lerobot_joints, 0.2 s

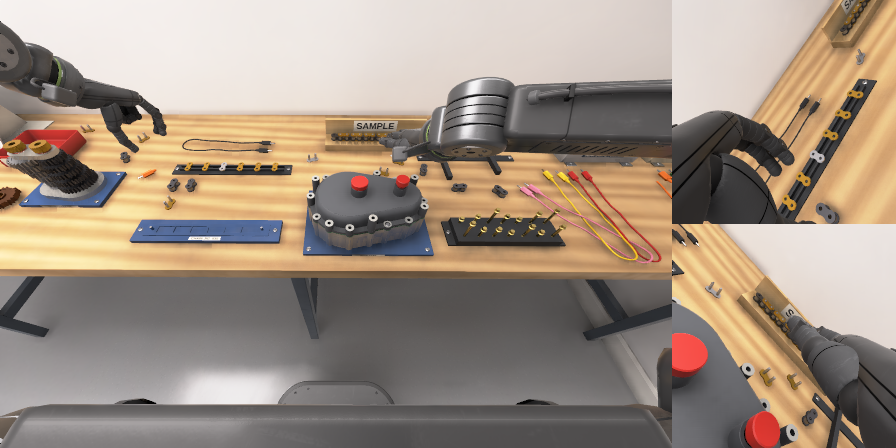R joints 117 49 -111 126 63 -66 77, 497 -128 1027, 8 1 -100, 99 14 8, 24, tips 47 87 62, 22 120 82, 4 128 87, -15 122 82, -33 103 72. L joints 111 73 -97 95 98 -65 0, 543 362 1071, 0 -1 -100, -92 39 0, 46, tips 13 -10 104, 20 -69 105, 5 -68 105, -8 -34 55, -18 -32 50. Torso joints 687. Base. Head 0 53. Camera 128 1 1349, 60 0 -80, 0 -100 0
{"right_j1.pos": 116.9, "right_j2.pos": 48.9, "right_j3.pos": -110.5, "right_j4.pos": 125.6, "right_j5.pos": 63.4, "right_j6.pos": -65.6, "right_j7.pos": 76.7, "right_grip.pos": 30, "right_thumb_x.pos": 47.0, "right_thumb_y.pos": 87.3, "right_thumb_z.pos": 62.0, "right_index_x.pos": 22.5, "right_index_y.pos": 120.4, "right_index_z.pos": 81.6, "right_middle_x.pos": 3.7, "right_middle_y.pos": 127.8, "right_middle_z.pos": 86.5, "right_ring_x.pos": -14.5, "right_ring_y.pos": 121.6, "right_ring_z.pos": 82.1, "right_little_x.pos": -33.3, "right_little_y.pos": 103.0, "right_little_z.pos": 71.9, "left_j1.pos": 110.7, "left_j2.pos": 72.7, "left_j3.pos": -97.3, "left_j4.pos": 95.1, "left_j5.pos": 97.6, "left_j6.pos": -64.6, "left_j7.pos": -0.1, "left_grip.pos": 57, "left_thumb_x.pos": 12.8, "left_thumb_y.pos": -9.8, "left_thumb_z.pos": 104.3, "left_index_x.pos": 20.3, "left_index_y.pos": -68.6, "left_index_z.pos": 105.3, "left_middle_x.pos": 5.0, "left_middle_y.pos": -68.5, "left_middle_z.pos": 105.1, "left_ring_x.pos": -8.0, "left_ring_y.pos": -33.5, "left_ring_z.pos": 55.3, "left_little_x.pos": -17.8, "left_little_y.pos": -32.5, "left_little_z.pos": 49.7, "t1.pos": 687.2, "forward.pos": 0.0, "left.pos": 0.0, "turn_left.pos": 0.0, "pan.pos": 0.1, "tilt.pos": 52.7}

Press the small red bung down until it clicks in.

{"right_j1.pos": 110.4, "right_j2.pos": 50.7, "right_j3.pos": -113.9, "right_j4.pos": 131.5, "right_j5.pos": 37.8, "right_j6.pos": -61.9, "right_j7.pos": 88.1, "right_grip.pos": 30, "right_thumb_x.pos": 46.9, "right_thumb_y.pos": 87.1, "right_thumb_z.pos": 62.2, "right_index_x.pos": 22.4, "right_index_y.pos": 120.5, "right_index_z.pos": 81.5, "right_middle_x.pos": 3.7, "right_middle_y.pos": 128.8, "right_middle_z.pos": 85.4, "right_ring_x.pos": -14.4, "right_ring_y.pos": 121.6, "right_ring_z.pos": 82.2, "right_little_x.pos": -33.7, "right_little_y.pos": 103.0, "right_little_z.pos": 71.4, "left_j1.pos": 110.7, "left_j2.pos": 72.7, "left_j3.pos": -97.3, "left_j4.pos": 95.1, "left_j5.pos": 97.6, "left_j6.pos": -64.7, "left_j7.pos": -0.1, "left_grip.pos": 57, "left_thumb_x.pos": 12.4, "left_thumb_y.pos": -9.6, "left_thumb_z.pos": 104.2, "left_index_x.pos": 20.3, "left_index_y.pos": -68.7, "left_index_z.pos": 105.3, "left_middle_x.pos": 4.9, "left_middle_y.pos": -68.9, "left_middle_z.pos": 105.2, "left_ring_x.pos": -8.1, "left_ring_y.pos": -33.5, "left_ring_z.pos": 55.3, "left_little_x.pos": -17.6, "left_little_y.pos": -32.5, "left_little_z.pos": 49.8, "t1.pos": 686.8, "forward.pos": 0.0, "left.pos": 0.0, "turn_left.pos": 0.0, "pan.pos": 0.1, "tilt.pos": 52.7}
